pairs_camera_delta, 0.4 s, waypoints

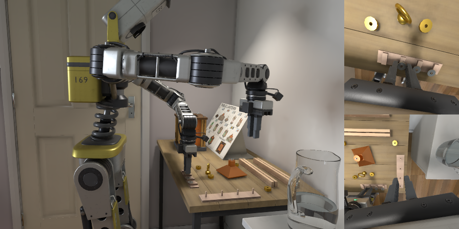R 284 68 851, -2 99 15, 42 14 -90, 16. L 65 238 1052, -2 99 14, 18 15 -97, 21. Base. Camera 1199, 2 -99 -14

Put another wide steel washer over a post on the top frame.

L: position x=+37 y=-103 z=+111 rotation rx=-0.1 ry=+5.3 rz=+0.8 grip=-6 | base forward=+0 left=+0 turn_left=+0.0
